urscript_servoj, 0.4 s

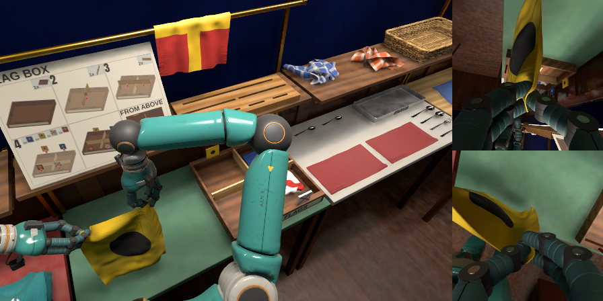R joints 146 67 -98 111 130 -86 134, 378 -124 1149, 0 2 -100, 40 -91 -1, 0, tips 0 -5 146, 12 2 147, -12 7 147. L joints 109 84 -70 128 128 -46 -105, 376 49 1128, 7 -74 -67, 98 17 -8, 0, tips 0 5 146, 12 -2 147, -12 -5 148. Torso joints 452. Base. Camera -103 -87 1795, 61 -35 -71, -49 -87 2
servoj([2.5462, 1.1768, -1.7058, 1.9392, 2.2630, -1.5090, 2.3410]) # right
rq_move(255) # right
set_thumb([0.000, -0.005, 0.146]) # right
set_index([0.012, 0.002, 0.147]) # right
set_middle([-0.012, 0.007, 0.147]) # right
servoj([1.9063, 1.4715, -1.2285, 2.2345, 2.2329, -0.7966, -1.8392]) # left
rq_move(255) # left
set_thumb([0.000, 0.005, 0.146]) # left
set_index([0.012, -0.002, 0.147]) # left
set_middle([-0.012, -0.005, 0.148]) # left
set_torso([0.452])
set_base([0.000, 0.000, 0.0000])

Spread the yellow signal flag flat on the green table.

servoj([2.5887, 1.1779, -1.7619, 1.9653, 2.2765, -1.4711, 2.5737]) # right
set_thumb([0.000, 0.007, 0.141]) # right
set_index([0.012, -0.006, 0.143]) # right
set_middle([-0.012, -0.002, 0.144]) # right
servoj([1.9371, 1.4693, -1.1838, 2.2233, 2.2006, -0.8939, -1.9657]) # left
set_thumb([0.000, -0.008, 0.140]) # left
set_index([0.012, 0.006, 0.143]) # left
set_middle([-0.012, 0.006, 0.143]) # left
set_base([0.000, 0.000, -0.0002])
